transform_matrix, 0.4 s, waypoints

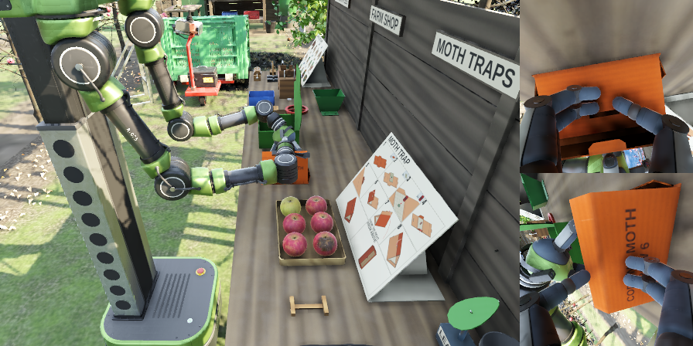R 557 108 88, 1 77 -64, -1 -64 -77, 44, tips 0 -29 130, 12 33 138, -12 29 132. L 565 144 44, 6 -60 -80, 97 -16 19, 15, tips 0 16 130, 12 -16 131, -12 -16 131. Base. Camera 509 -1011 732, -4 85 -53, 100 2 -3
right matrix: 1.000 -0.014 0.014 0.557 -0.020 -0.640 0.769 0.108 -0.001 -0.769 -0.640 0.088; gripper: 0.044; thumb: 0.000 -0.029 0.130; index: 0.012 0.033 0.138; middle: -0.012 0.029 0.132
left matrix: 0.244 0.968 0.060 0.565 0.783 -0.160 -0.601 0.144 -0.572 0.194 -0.797 0.044; gripper: 0.015; thumb: 0.000 0.016 0.130; index: 0.012 -0.016 0.131; middle: -0.012 -0.016 0.131
base: 0.000 0.000 0.000

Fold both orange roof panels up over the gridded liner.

right matrix: 1.000 -0.016 0.010 0.558 -0.019 -0.805 0.593 0.113 -0.002 -0.593 -0.805 0.077; gripper: 0.032; thumb: 0.000 -0.023 0.127; index: 0.012 0.027 0.131; middle: -0.012 0.023 0.129
left matrix: 0.244 0.968 0.062 0.565 0.783 -0.158 -0.602 0.143 -0.572 0.195 -0.796 0.044; gripper: 0.016; index: 0.012 -0.016 0.130
